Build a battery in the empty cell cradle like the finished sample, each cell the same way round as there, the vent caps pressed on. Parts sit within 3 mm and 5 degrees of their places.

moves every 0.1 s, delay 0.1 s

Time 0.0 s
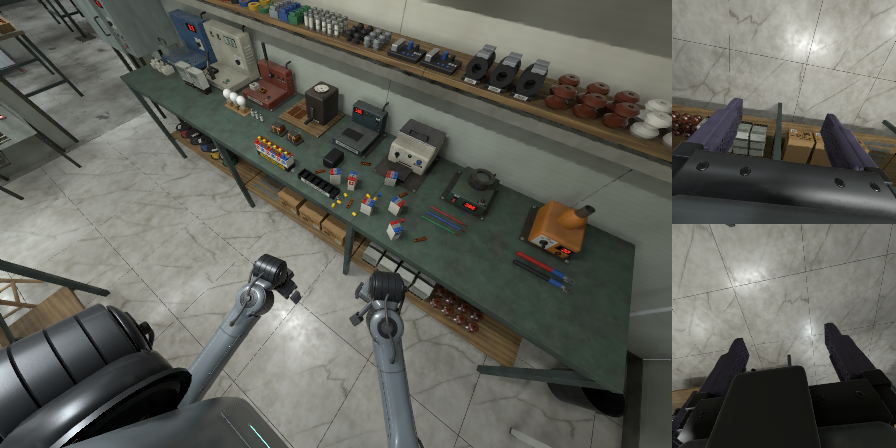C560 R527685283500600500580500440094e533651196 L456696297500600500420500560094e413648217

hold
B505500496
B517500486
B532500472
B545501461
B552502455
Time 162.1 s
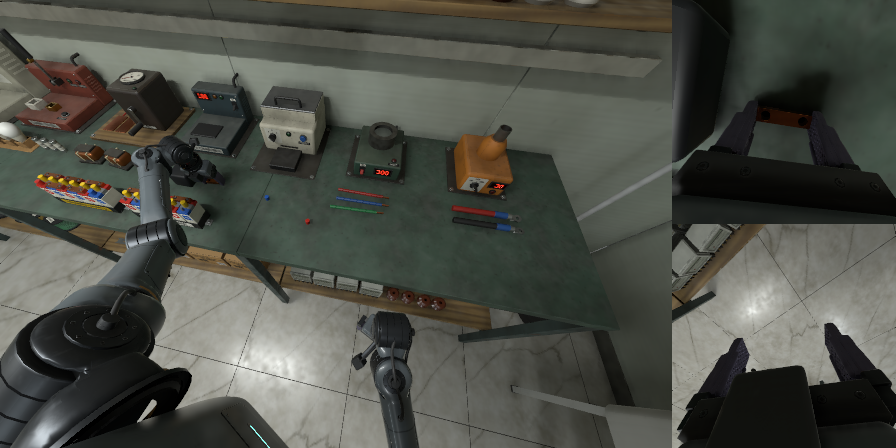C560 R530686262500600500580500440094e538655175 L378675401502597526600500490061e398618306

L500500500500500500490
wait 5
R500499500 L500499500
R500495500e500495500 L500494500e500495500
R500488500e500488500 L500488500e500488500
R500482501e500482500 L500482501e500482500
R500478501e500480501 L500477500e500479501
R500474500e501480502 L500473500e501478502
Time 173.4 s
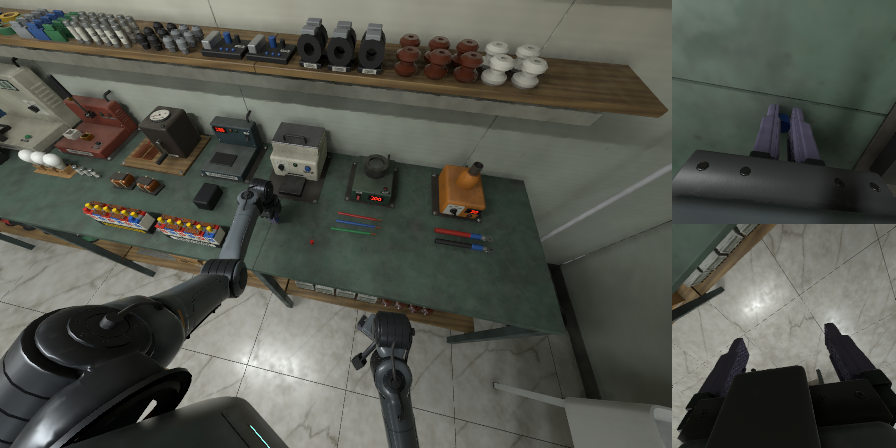C560 R529689259500600500580500440094e537658172 L432716378500600500519500598015e429644290

L469471483499476500500
L460473478499469500500
L457475477499466500500
L456477477499465500500
L456477477500465500500
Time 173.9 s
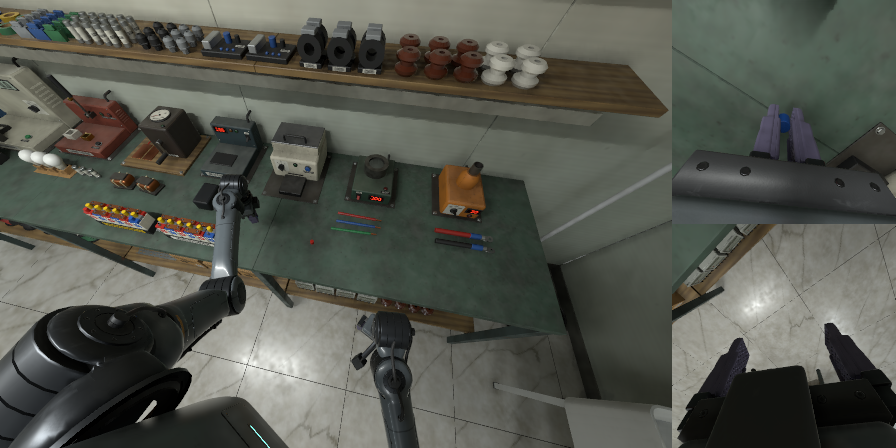C560 R529689259500600500580500440094e537658172 L416702369500600500475500597015e429650279

L456476476500464500500
L456477476499464500500
L455478477499465500500
L456480477499465500500
L458488477499466500500
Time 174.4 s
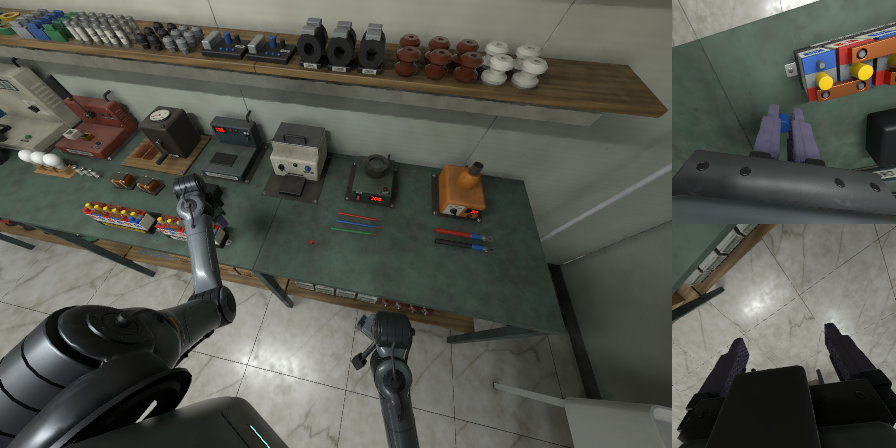C560 R529689259500600500580500440094e537658172 L389688355501600501416500554015e423652272

L462498480499470500500
L476510488500481501500
L491519495500493501500
L500515499
L500505500500500500500
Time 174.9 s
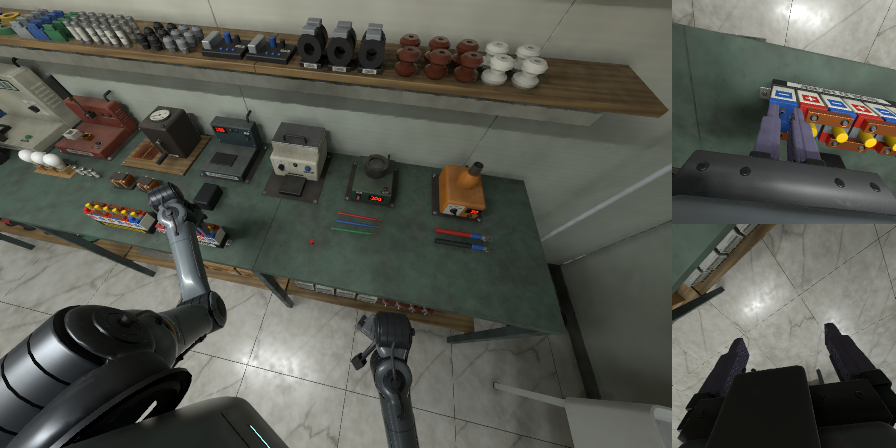C560 R529689259500600500580500440094e537658172 L376691348500600500402500520015e417653269

hold
L500500500
hold
hold
L500500501
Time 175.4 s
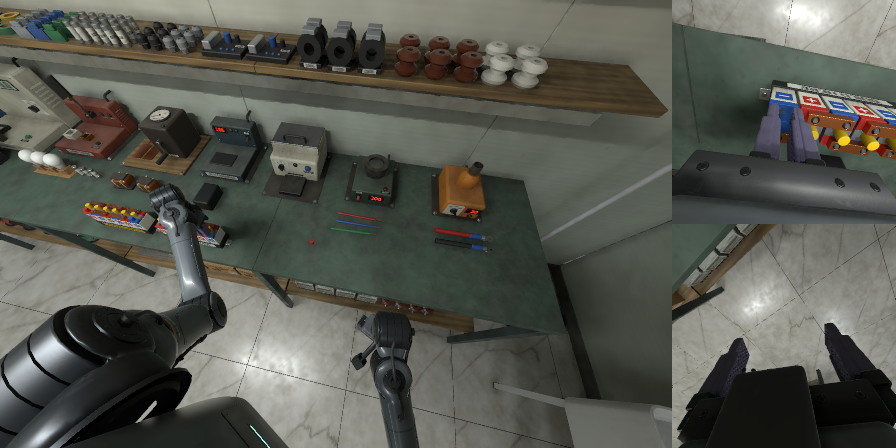C560 R529689259500600500580500440094e537658172 L376692348500600500402500520015e417653269

hold
L501500501
hold
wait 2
L500502499
L500504498
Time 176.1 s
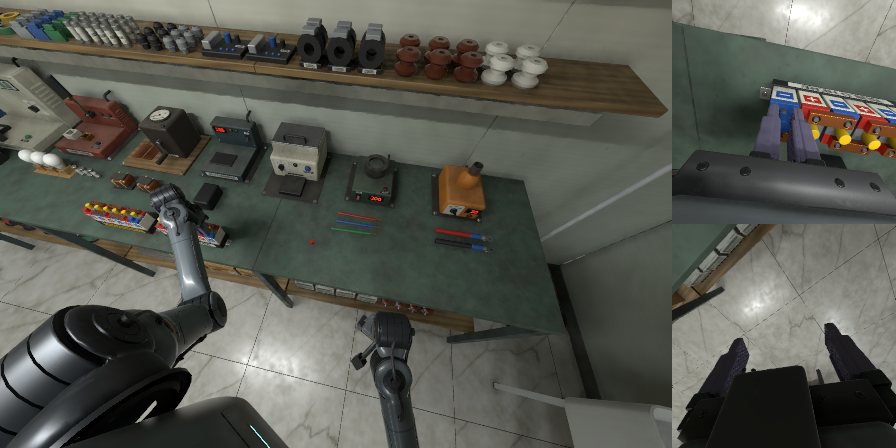C560 R529689259500600500580500440094e537658172 L376692348500600500402500520015e417653269

L499506498
L499508499
L500509500
L501509500
L500505500
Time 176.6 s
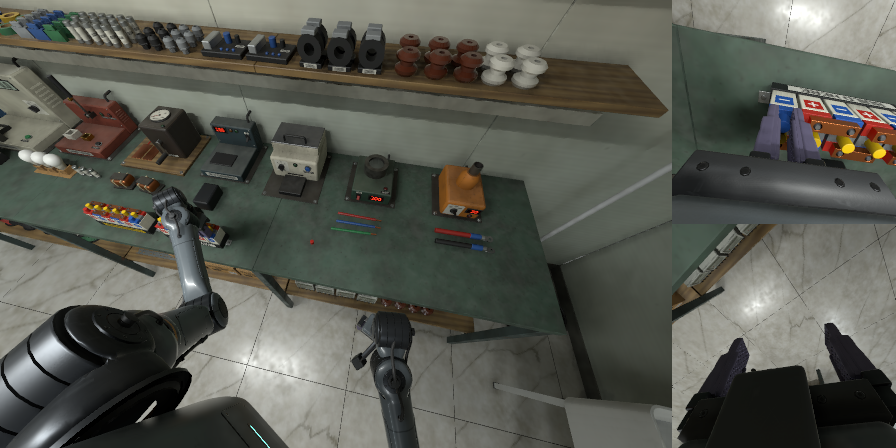C560 R529689259500600500580500440094e537658172 L376696347500600500402500520015e418653268

hold
hold
hold
L500501500500500500510
hold
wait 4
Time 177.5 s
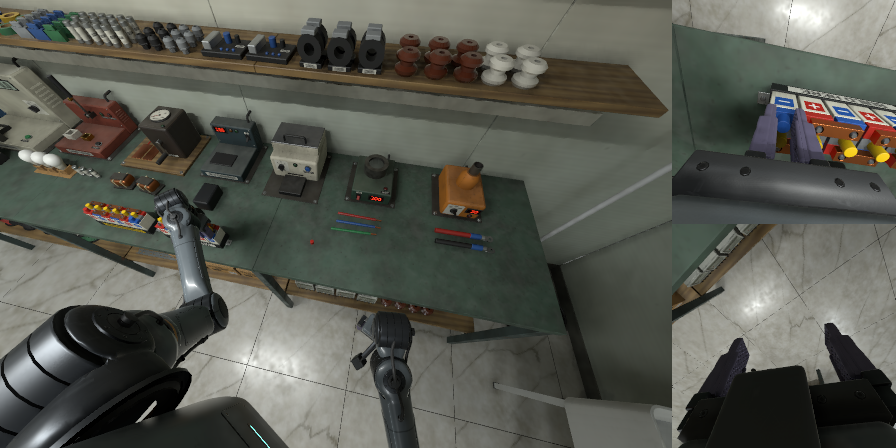C560 R529689259500600500580500440094e537658172 L376697347500600500402500520025e418653268

L500494500
L500482500
L507476501500504500507
L519476501500512500500
L533486501500520500500
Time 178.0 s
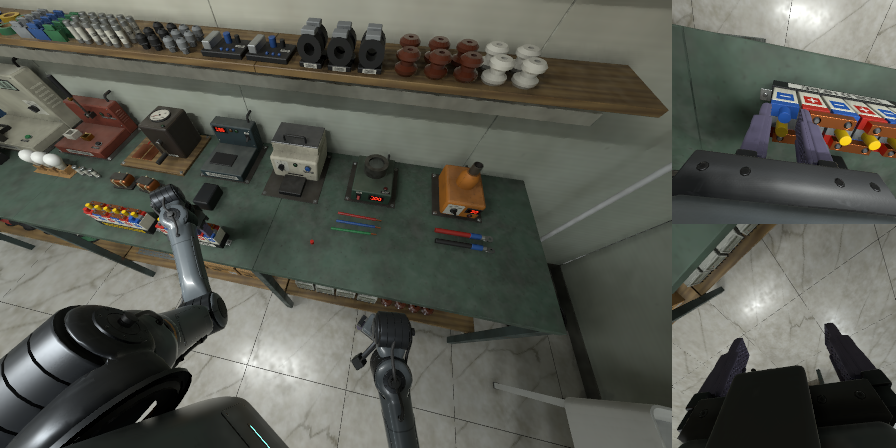C560 R529689259500600500580500440094e537658172 L377691348500600500403500523032e418653268

L544499502499527500500
L549508502499530500500
L550511502500531500500
L549511502500531499500
L549511503500530499500
